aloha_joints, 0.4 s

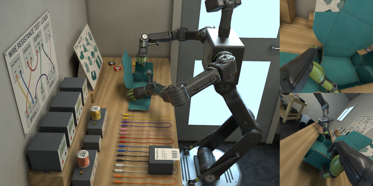R joints 51 60 -53 83 128 -72 -78, 466 -247 96, 2 37 -93, 7 93 37, 30, tips 17 16 107, 16 78 107, 6 44 74, -10 40 66, -22 39 60. L joints 75 36 -106 103 23 -24 137, 487 -24 43, -8 -82 -56, -98 -5 22, 96, tips 27 37 107, 22 -129 109, 4 -127 111, -12 -121 112, -28 -118 91. Torso joints 450. Base. Camera 449 1630 1051, 2 -85 -53, -100 -3 0
[1.311, 0.634, -1.857, 1.799, 0.401, -0.411, 2.393, 1.00, 0.027, 0.037, 0.107, 0.022, -0.129, 0.109, 0.004, -0.127, 0.111, -0.012, -0.121, 0.112, -0.028, -0.118, 0.091, 0.894, 1.039, -0.930, 1.445, 2.237, -1.252, -1.370, 0.31, 0.017, 0.016, 0.107, 0.016, 0.078, 0.107, 0.006, 0.044, 0.074, -0.010, 0.040, 0.066, -0.022, 0.039, 0.060, 0.450, 0.000, 0.000, 0.000]

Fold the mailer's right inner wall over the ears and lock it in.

[1.253, 0.632, -1.826, 1.784, 0.332, -0.419, 2.399, 1.00, 0.015, 0.033, 0.109, 0.021, -0.126, 0.111, 0.004, -0.126, 0.112, -0.012, -0.121, 0.112, -0.029, -0.118, 0.091, 0.866, 0.988, -0.918, 1.462, 2.331, -1.180, -1.392, 0.30, 0.016, 0.017, 0.107, 0.016, 0.077, 0.107, 0.006, 0.043, 0.074, -0.010, 0.041, 0.066, -0.021, 0.040, 0.060, 0.450, 0.000, 0.000, 0.000]
